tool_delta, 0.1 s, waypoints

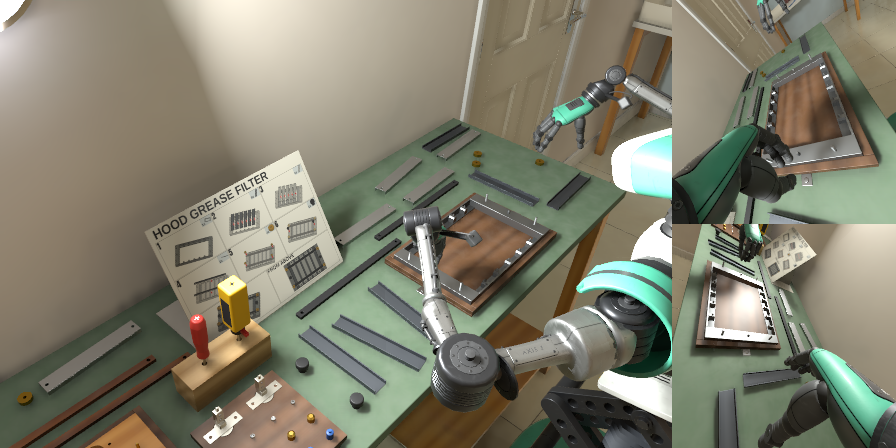R 625 825 1391, 0 100 0, -99 0 -13, 96, tips 15 -12 123, 21 106 124, 4 106 125, -13 107 122, -28 104 102. L 228 896 988, -1 100 1, -36 1 -93, 15, tips 15 -32 125, 24 -62 125, 6 -62 125, -10 -40 66, -22 -39 59. Base. Camera 991, 1 62 78, 100 -1 0

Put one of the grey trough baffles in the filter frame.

R500500499500501501500 L483550514499500544499t500500500i500500500m500500500r500500500l501500500 B500500500
